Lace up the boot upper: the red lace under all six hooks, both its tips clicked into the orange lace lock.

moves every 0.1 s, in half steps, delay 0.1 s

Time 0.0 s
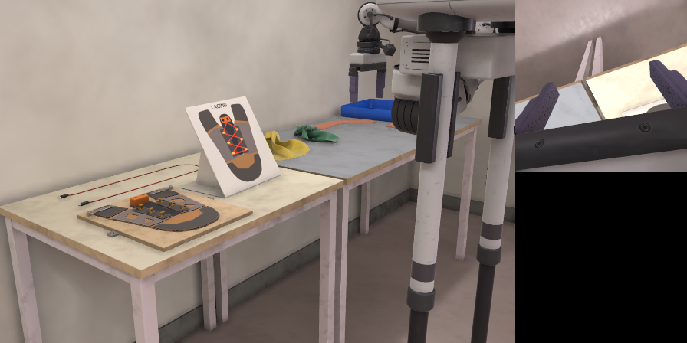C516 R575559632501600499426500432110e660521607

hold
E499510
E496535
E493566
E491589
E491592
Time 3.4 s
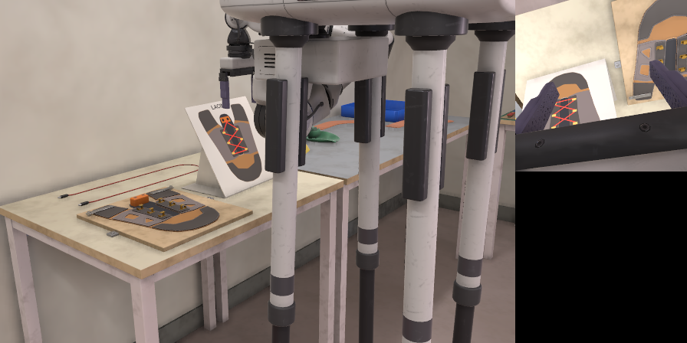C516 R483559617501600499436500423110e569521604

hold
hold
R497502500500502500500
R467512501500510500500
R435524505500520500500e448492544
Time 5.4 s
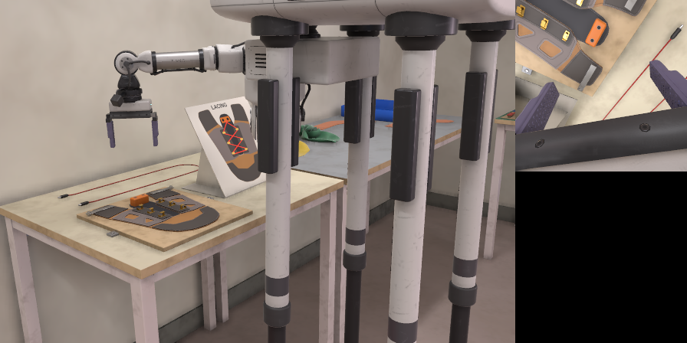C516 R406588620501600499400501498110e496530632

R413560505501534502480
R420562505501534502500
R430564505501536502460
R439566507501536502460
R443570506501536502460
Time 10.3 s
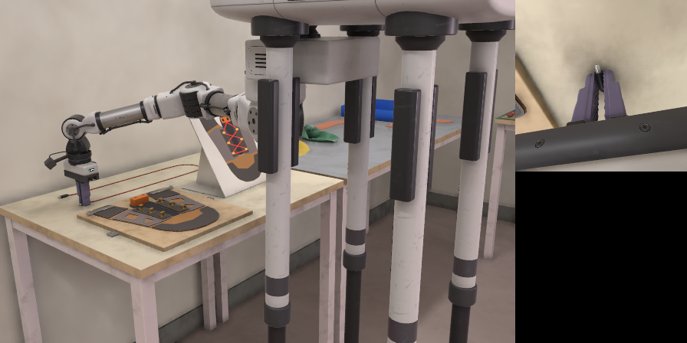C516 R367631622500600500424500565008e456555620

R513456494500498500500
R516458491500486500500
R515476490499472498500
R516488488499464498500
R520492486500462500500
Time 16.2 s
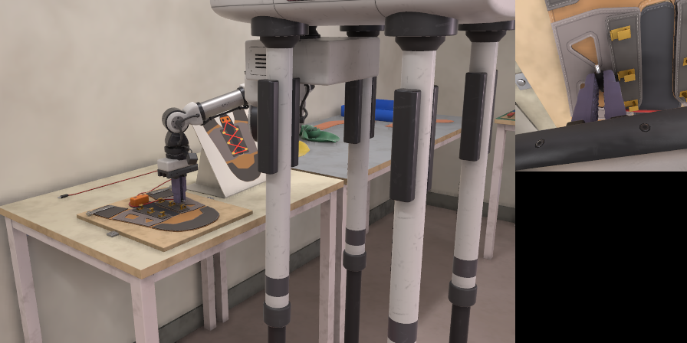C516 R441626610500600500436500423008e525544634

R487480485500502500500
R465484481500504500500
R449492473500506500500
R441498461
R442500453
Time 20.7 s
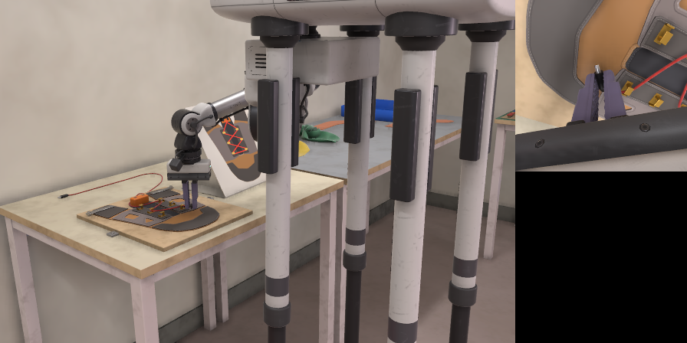C516 R451624592500600500400500507008e529542633

R474496487500536500500
R471498484498536501500
R471498479498536501500
R469498478500536500500
R469500473500536500500
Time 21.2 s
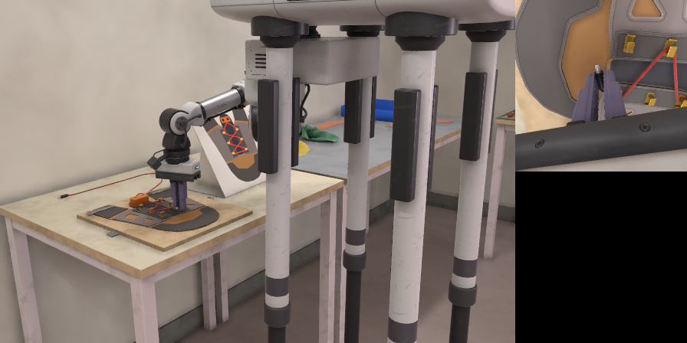C516 R443623587500600500409500542008e517543635

R468500471500536500500
R469500473498536501500
R471500476498532501500
R482500486500520500500
R494500495
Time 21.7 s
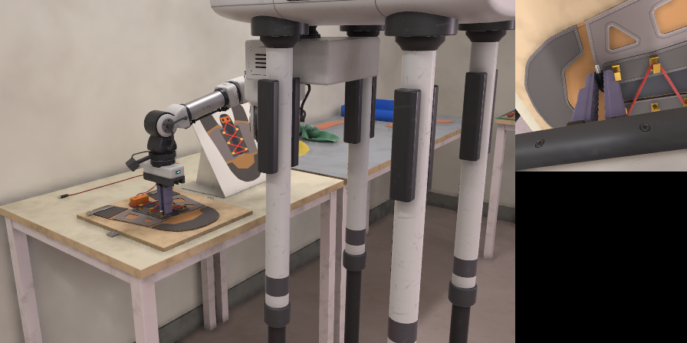C516 R436623580500600500424500565008e506545635

hold
hold
R487502489500516500500
R474504477500532500500
R469506473500538500500
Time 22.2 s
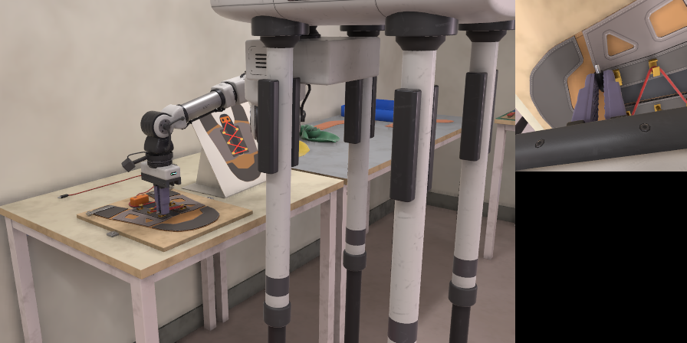C516 R434623579500600500431500572008e503545635

R469506478500538500500
R469508488498538501500
R472512498498538501500
R471512508500538500500
R471508518501538502500
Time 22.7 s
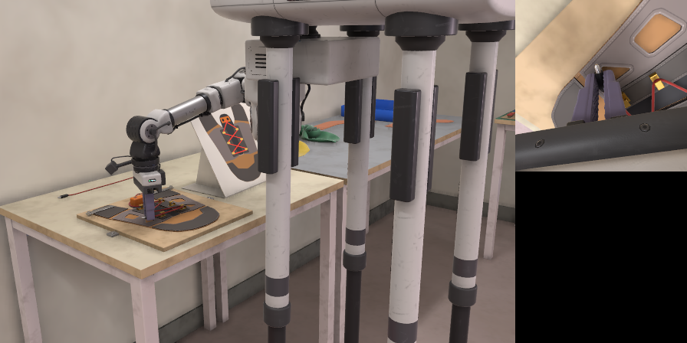C516 R426625575500600500460500592008e493548634

R471504525501538502500
R472500530500538500500
R474496528500538500500
R480492527500538500500
R494488526500538500500
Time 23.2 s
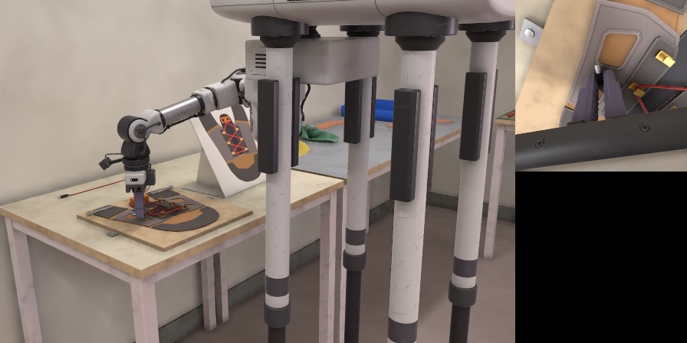C516 R418626582500600500495500600008e491549634

R510486527500536500500
R525488531501536502500
R537492535500538500500
R546496541500538500500
R548500547500536500500
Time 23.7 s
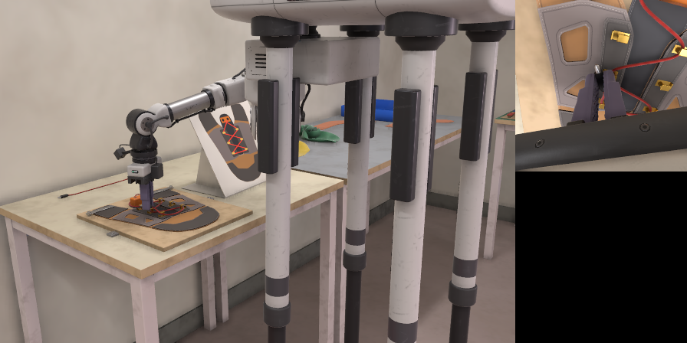C516 R424623590500600500529500596008e499547635

R549500549500534500500e574502501
R549500549499534498500
R545502549499530498500
R541502552502526499500
R534504555502520499500
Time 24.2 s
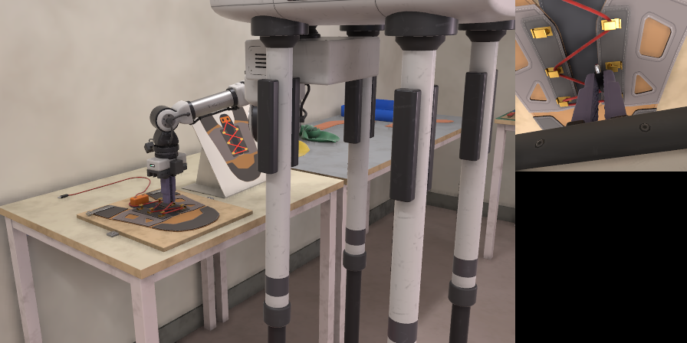C516 R436623603500600499556501583008e518547635

R524508551502516499500
R505514545
R483516539
R467512533
R460506531
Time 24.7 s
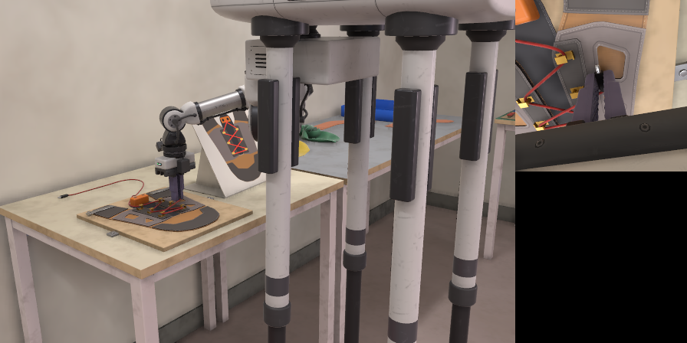C516 R437626615500600500564500577008e524547634

R461502528
R463498524
R474488508
R485478489501498502500
R489482466501494502500
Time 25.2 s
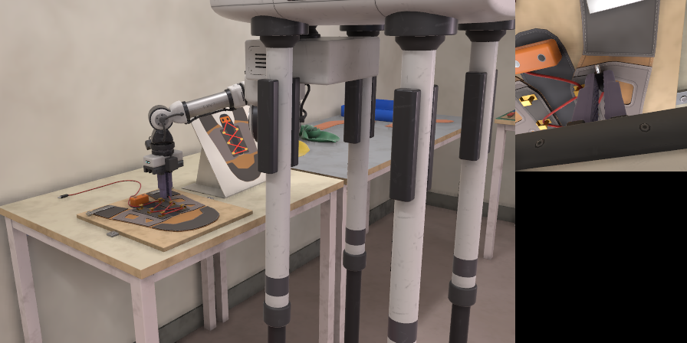C516 R428624619500600500563500577008e516547635

R490490455500490500500
R494498470
R497500490
hold
hold
R486500480
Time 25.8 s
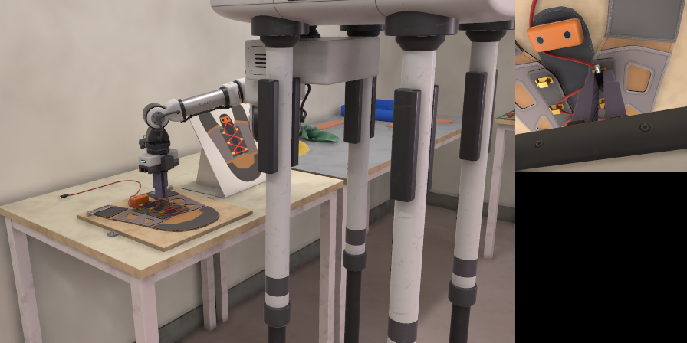C516 R427623613500600500560500580008e513546635

R475500461
R469500453
R469500456
R469500456
R469500456498502501500
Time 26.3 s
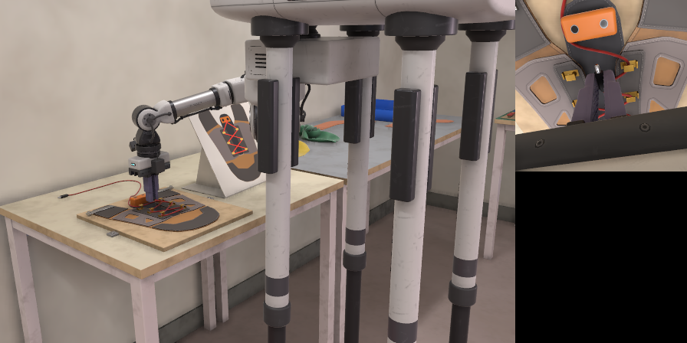C516 R421623604500600501560499580008e504547636

R464502457498506501500
R461502462498508501500
R460508472500506500500
R462512485500504500500
R465514503500508500500
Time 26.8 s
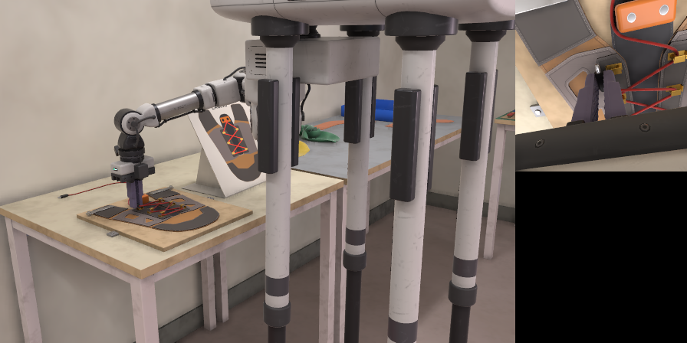C516 R412624594500600500563500578008e491548634

R469512515500512503500
R477508526500516503500
R484504533500524500500
R492500540500530500500
R498498538500532500500
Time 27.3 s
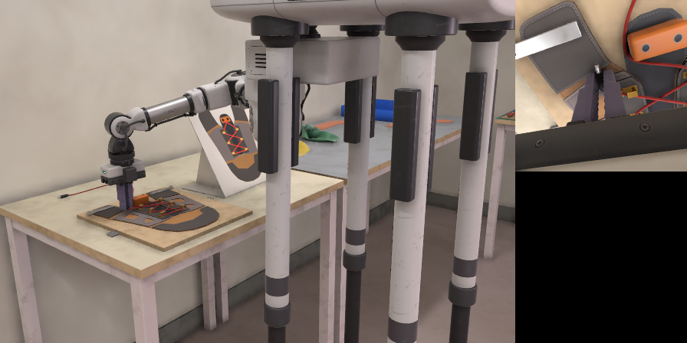C516 R405626598500600500573500569008e487550633

R501486526501534502500e511500502
R504476512501536502500
R509478509500538500500
R515486511500538500500
R520494515500538500500
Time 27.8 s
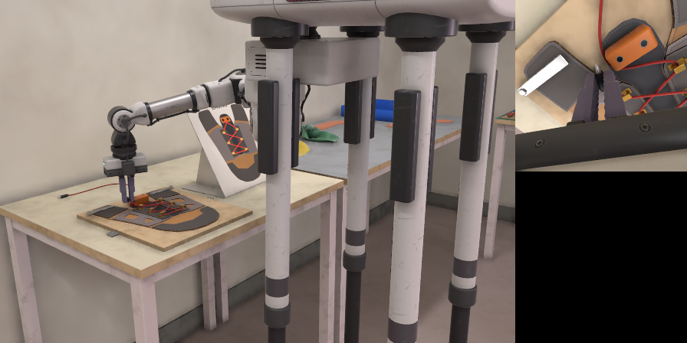C516 R405623604500600500591500542008e490549634

R523496518500536500500
R525498521499528498500
R526500526499520498500
R528500529500512500500
R530500532500506500500
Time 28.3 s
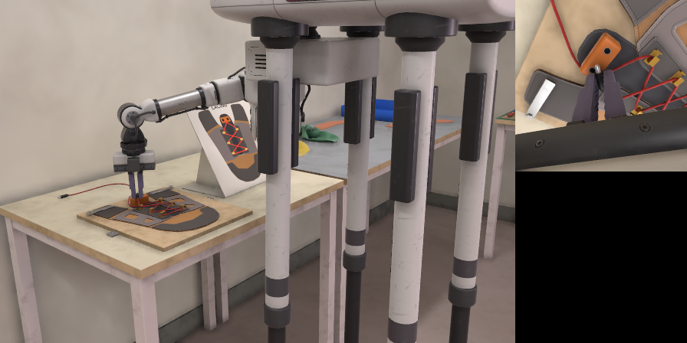C516 R411622609500600500599500515008e497547635

R531500537502504499500
R531500540502504499500
R529500538503504500500
R529502541503504500500
R527506538
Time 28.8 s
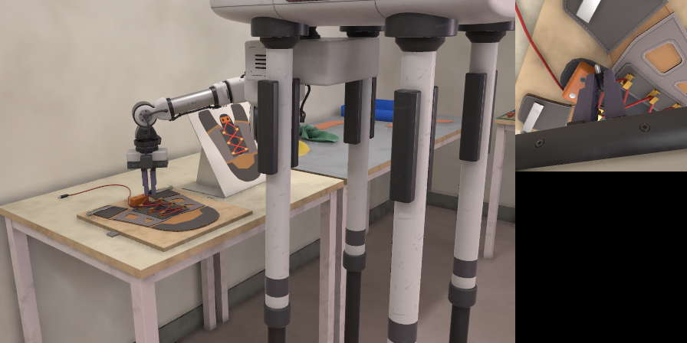C516 R419622617500600499600500510008e507547636

R524508537
R522508538
R520510535
R520512532
R518512529
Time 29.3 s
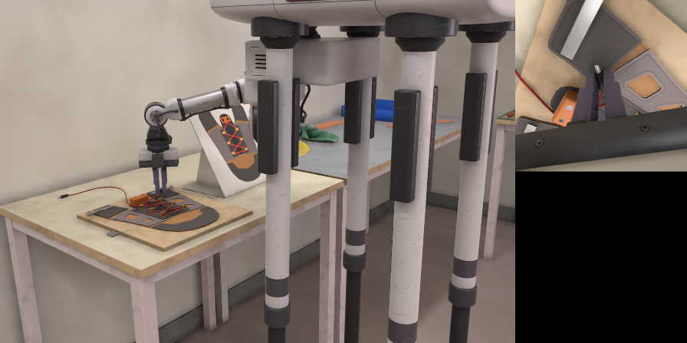C516 R425624627500600500600500509008e515548635

R510514515
R503514500
R498510497
hold
hold
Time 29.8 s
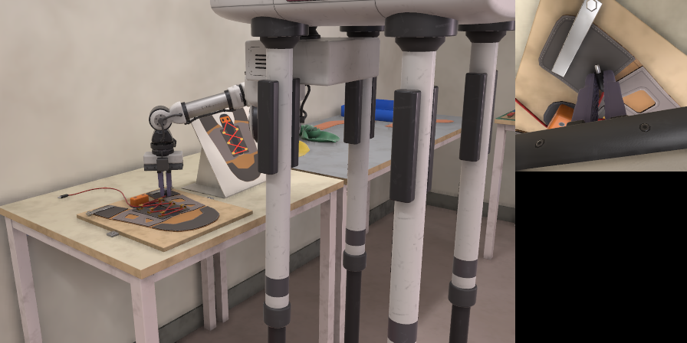C516 R427627629500600500600500509008e515549636

hold
R500500500500500500511
hold
hold
hold
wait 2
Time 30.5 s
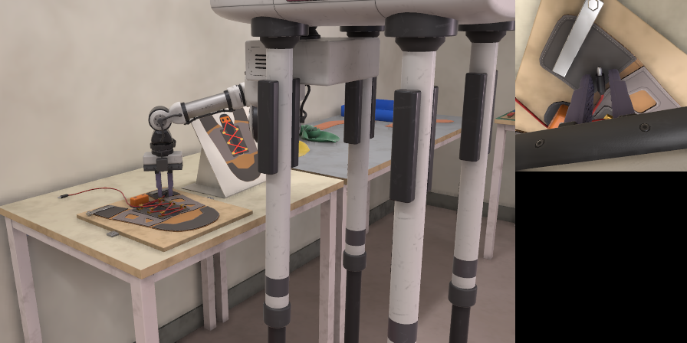C516 R427627629500600500600500509019e515549636

R499498498507500500500
R499494498521500502500
R499492498532498504500
R500492497535498505500
R500494497534500503500
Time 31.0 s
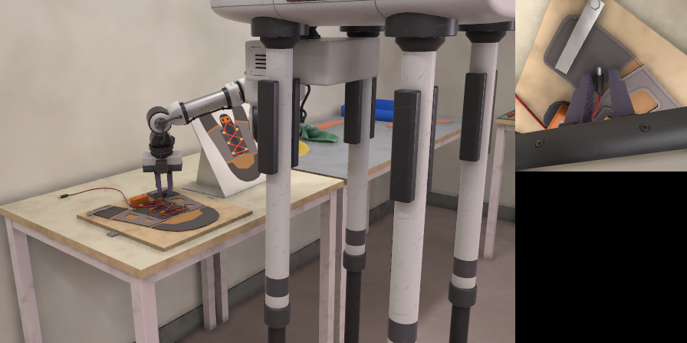C516 R426626629498598517600500509019e514545635

R499496498534500503500
R500496500536500502500
R500494497536500502500
R500494497534500503500
R500496497534500503500
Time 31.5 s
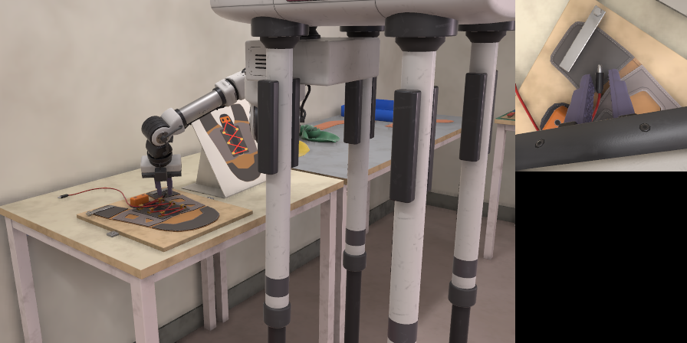C516 R427625628496588547600500509019e507539634

R500496497536500502500
R500496497536500502500
R499496498527500503500
R500498500514500502500
hold
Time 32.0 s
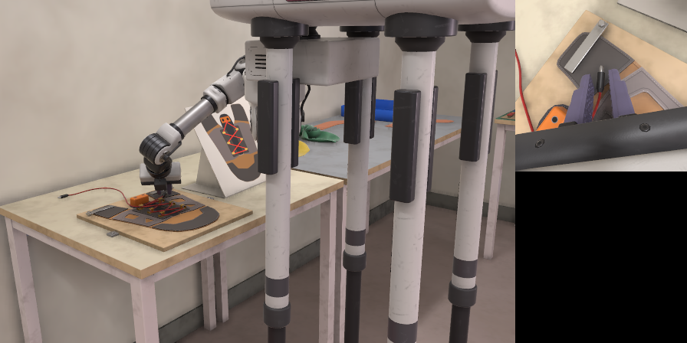C516 R427624628493571570600500509019e495538633

R500500500
hold
R499502498500506500500
R497504500500514500500
R496506501500518500500
R498508501500514500500
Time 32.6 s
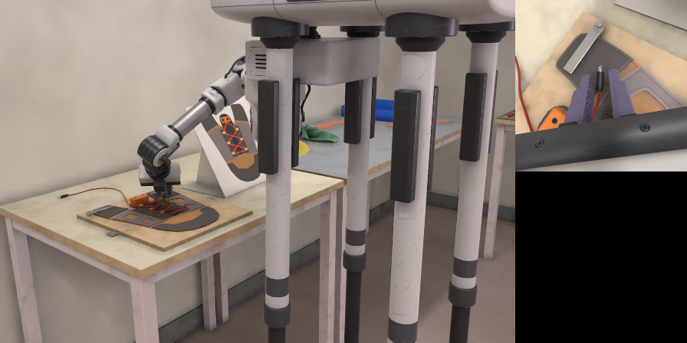C516 R426624628497571571600500505019e493540633

R498510501
R500508500
R500506500
R500500500
hold
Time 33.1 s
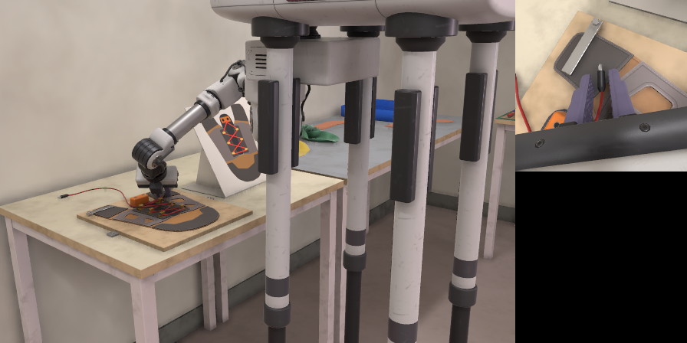C516 R426626628501570571600500498019e490542633

hold
hold
hold
hold
R500500500500502500480
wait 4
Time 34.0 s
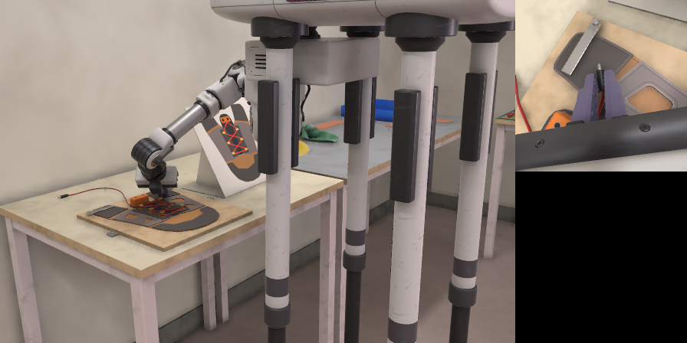C516 R426626628502570571600500498009e490542633

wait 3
R497484495495490489500
R491468491488480479500
R490466490487476478500
R491476491487476478500
R493484493487476478500
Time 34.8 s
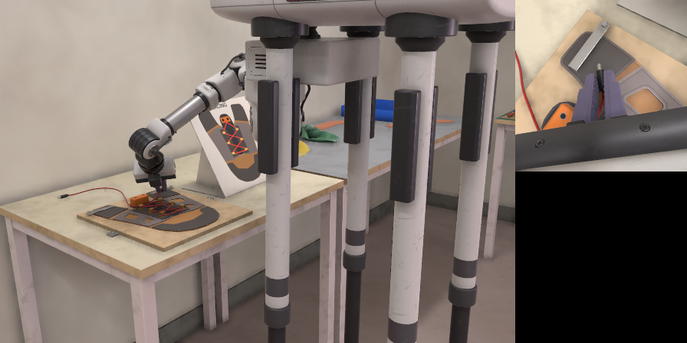C516 R425621626502575566599489509009e491537632

R494486495485476476500
R493486493485476476500
R494488495485476476500
R494490495485476476500
R494490495487476478500
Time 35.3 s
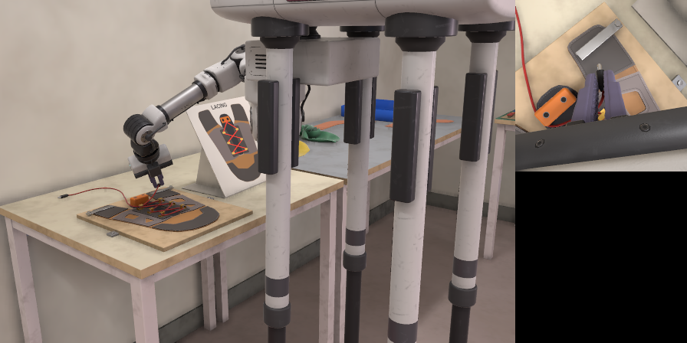C516 R423617624506582557590471533009e492531631

R494490495487476478500
R494492495485476476500
R491494494487476475500
R493494493488476476500
R494494495487476478500
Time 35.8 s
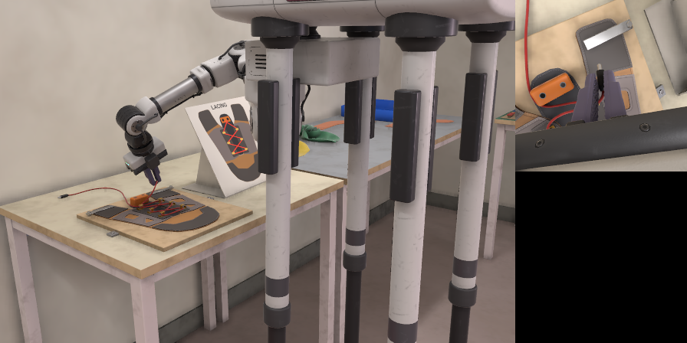C516 R421615623513587548572459556009e490529630

R494494495485478476500
R493496493485478476500
R493496493485476476500
R492496496487476478500
R492498496488476476500
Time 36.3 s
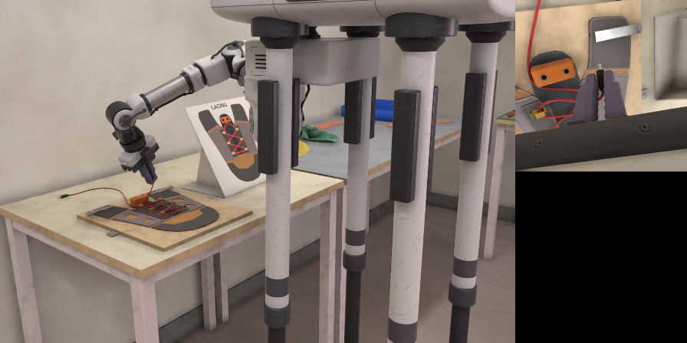C516 R419613621522589540547454575009e485529629

R494500495487476475500
R491498494485476476500
R492498496487476478500
R494500495487476478500
R494500495487476475500
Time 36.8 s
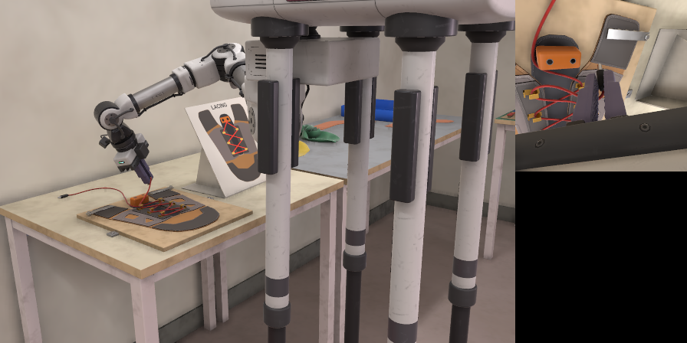C516 R417612619533588535519458589009e479531627

R492500496487476475500
R492500496485476476500
R494500495485476476500
R494502495487476478500
R493502497488476476500e471504486
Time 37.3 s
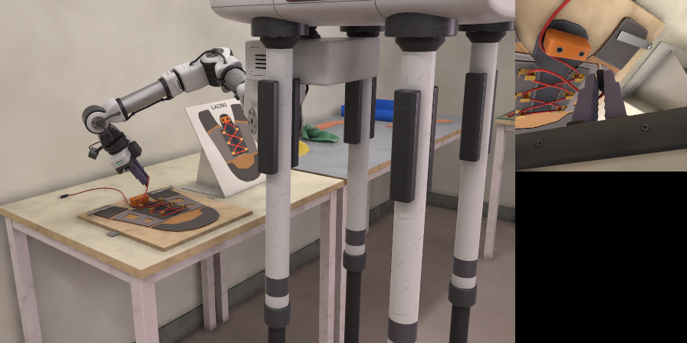C516 R415612618545583532490469594009e471534625

R493502497487476475500e463494479
R492502496485476476500
R493504497485476476500
R496504498485476476500e469500480
R493502497488476476500e466486473
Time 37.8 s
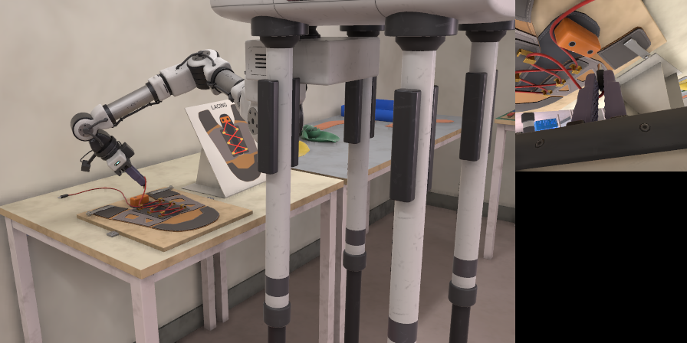C516 R414613617555576533464486592009e462535621

R493500497488478479500
R496500498492486486500
hold
hold
R500500500
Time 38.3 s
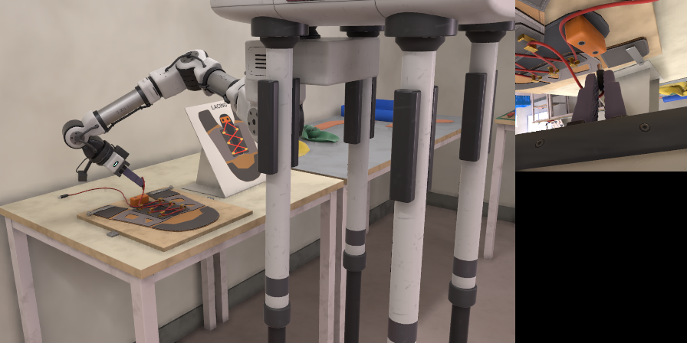C516 R412613616561570536449500586009e456535617

R500502500
R499514498
R498524497
R498524497
R499518498
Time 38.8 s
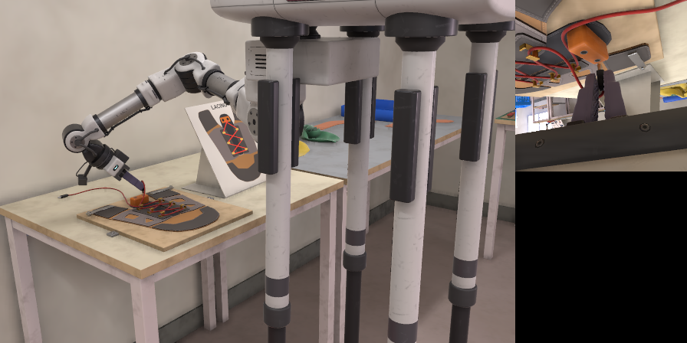C516 R412617616561570536449500586009e455537616

R499514498
R500518500
R500520500
R500522500
R500514500
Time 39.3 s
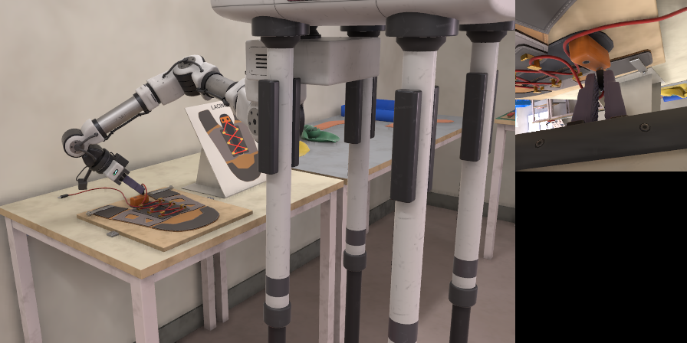C516 R412619616562570536449500586009e454538616

R500498500
hold
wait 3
R499498498500500500510
hold
hold
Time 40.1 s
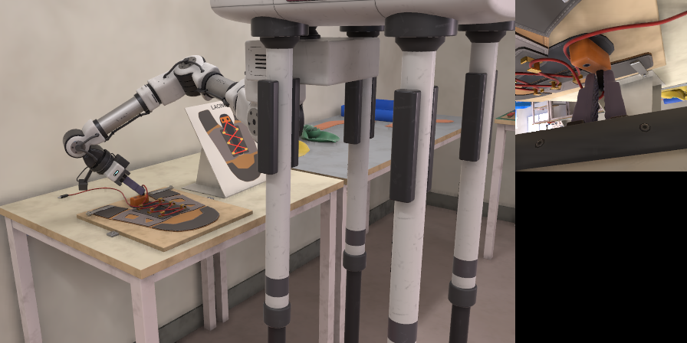C516 R412620616561571536449500586009e455538617

hold
R500498500
hold
R497486500500500500503
R492460496
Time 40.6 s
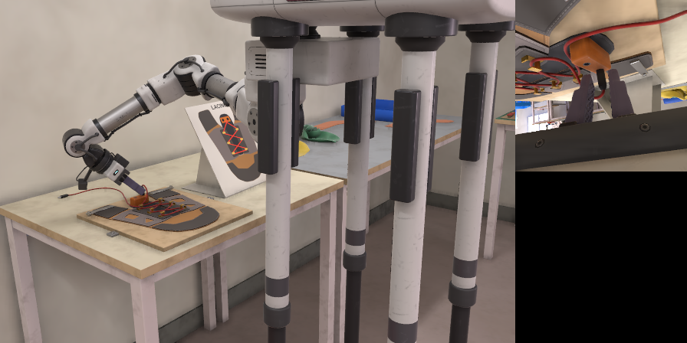C516 R412619616561571536449500586019e455538616

R488436494500500500504
R487428492
R488432494
R488440494
R492456496
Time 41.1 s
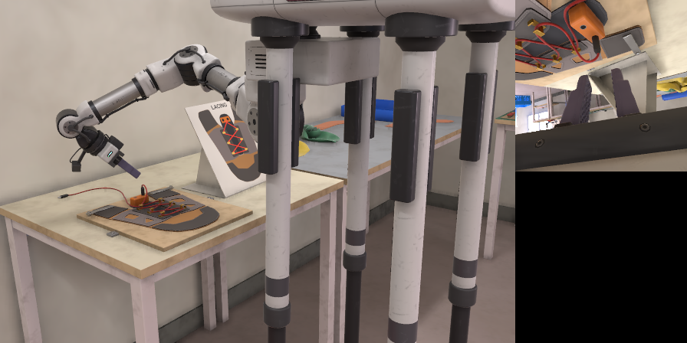C516 R409604614561571536449500586026e456530615

R496480498
R498496501500500500503
hold
R500500500
hold
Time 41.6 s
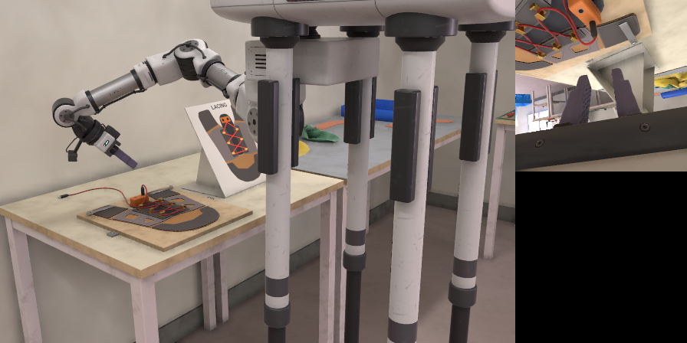C516 R408599614561571536449500586029e456528614

hold
R500502500499500498500
R499510496490500500500e500500500
R502524489477498502500e505500504
R502538482461496503500e513504511
R499552474444494508500e515506514
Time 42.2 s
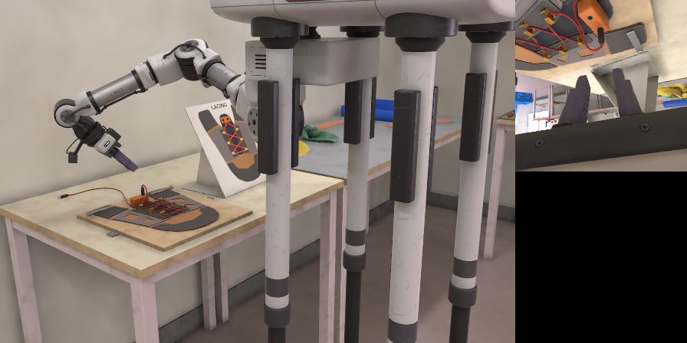C516 R408602612560575528448510585029e456528614

R490560465433494516500e523506518
R480558458425494526500e527506520
R464552457423496537500e532510524
R448542461427498549500e535510525
R432530473433502562500e536512526
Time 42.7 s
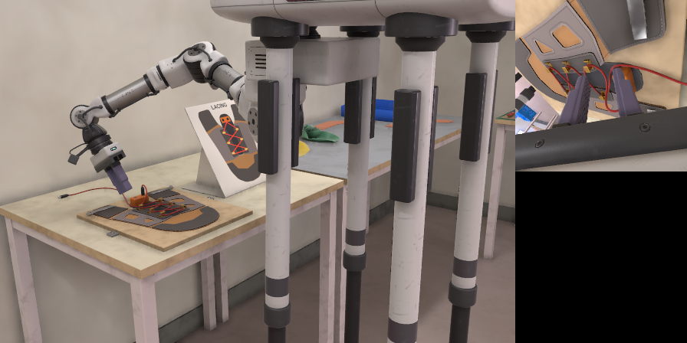C516 R403616602541588478437546563029e461530618

R418516492445508568500e537512525
R413504515459512570500e536512523
R413496537473516568500e535512522
R422492553483520563500e534510520
R433490562492522555500e530506515
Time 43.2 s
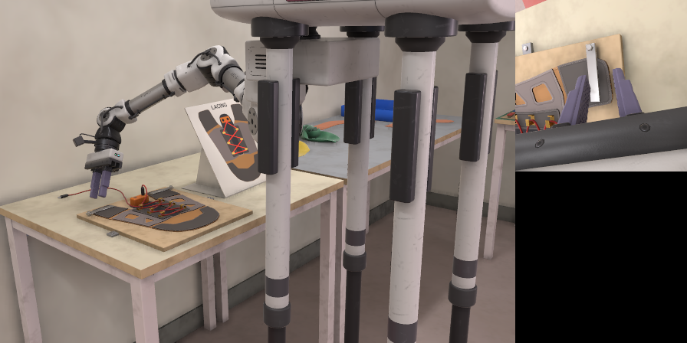C516 R381618604485580442419524553029e470533624

R451492562498520543500e525506512
R465492551502516530500e519506509
R480496534503510518500e513502505
R492498516503504508500
hold
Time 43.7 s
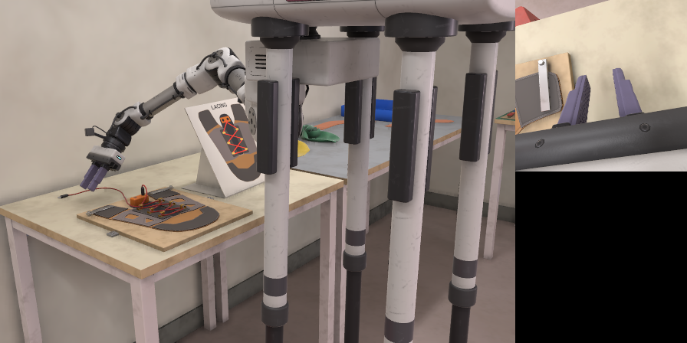C516 R371616617455571445423501564029e475534627

hold
hold
B507500500
B520499500
B537497500
B549496499
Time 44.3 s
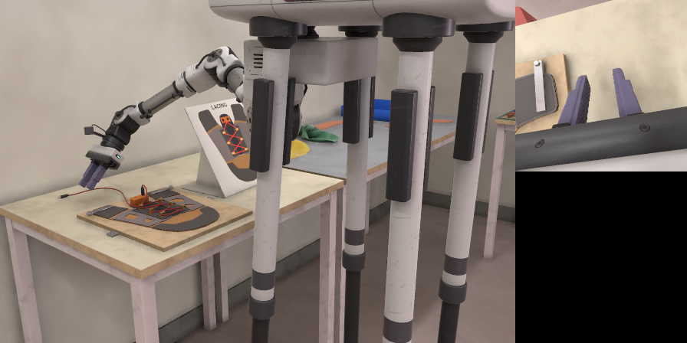C516 R369616619455571446423500564029e473534629

B555496499
B554496499
B546497500
B533498500
B516499500
